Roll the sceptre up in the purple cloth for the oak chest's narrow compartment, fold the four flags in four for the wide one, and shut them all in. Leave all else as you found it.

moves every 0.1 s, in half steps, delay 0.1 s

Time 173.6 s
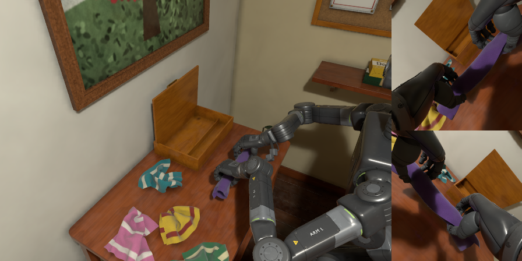C538 R553719478483598511405480525036t519518625i521572625m504567626r487562622l472564609e632694529 L533719446482598510564519426038t519481624i521426626m504429626r487436622l472434610e553685345

R473480546498498496500 L475480545498500496500
R471478552496498496500 L471478550498500496500
R471478552e505474516 L471478552e482486557
R473482552498500498500 L473480552498500498500m500511496
R475484555498498496500t497512498 L477484553498498498500
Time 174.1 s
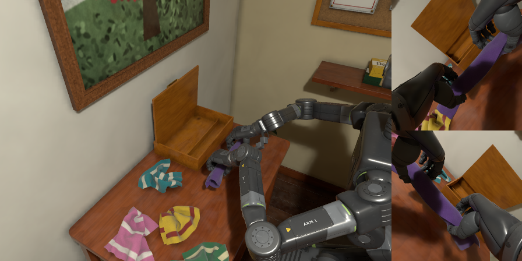C538 R545715490486599509404484525036t518518625i521572625m504567626r487562622l472564609e633689532 L525715458485599508565516426038t519481624i521426626m504429626r487436622l472434610e549683357

R478488557t498513497i500494499m500494498 L481488555498498498500
R482492559498500498500t498515497 L482492557
R484496561498500498500i500493499m500493498 L484494559500500498500m501511497
R484496561t499508499i500496500m500496500r500498500l501499500 L484496561500500498500t499471492
R484498559t500506499i500496499m500496499l501498500 L484498559t500487496i500507499m501507499r500502499l500504500
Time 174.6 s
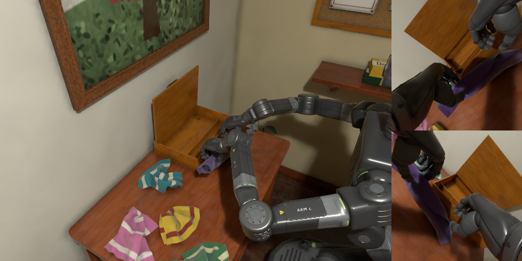C538 R539713505489599507404487524018t516531622i521566624m504561624r487562622l472564609e635686535 L520713473488599506566513426010t517463621i521439623m504438623r488438621l472434610e547681374

R484498559498498498500t499494502i500502501m500501501l500499500 L484500559500500500500t498516506i500491503m500497502r500500501l500502500
R485498551t499498502i500499501m500497501r500495500l500496500 L487498551500500500500t498513507i500496503m500500502r500503501l500506500
R492496530r500495500l500496500 L494498528t498510505i500498502m499501502r500503501l500506500
Rt500503501i500496500m500496500r500495500l500496500 L500498506500498500500t499500502i500502501r500505500l500506500
Rt500504500i500495500m500495500r500494500l500496500 Lt500496500i500504500m500504500r500506500l501506500
